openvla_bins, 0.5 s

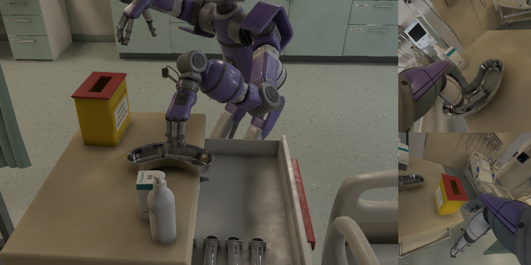R -201 -321 1330, 1 84 54, -76 36 -54, 96, tips 15 -12 123, 21 106 124, 4 106 125, -13 107 122. L -66 19 1124, -1 89 45, 27 -43 86, 23, tips 15 -28 124, 21 -65 125, 4 -66 125, -12 -67 122. Camera 851, -1 -84 -54

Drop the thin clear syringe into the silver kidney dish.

128 128 128 128 128 128 255 128 128 128 128 128 128 128 128 128 128 128 128 166 69 112 135 156 143 61 128 128 128 128 128 128 128 128 128 128 128 128
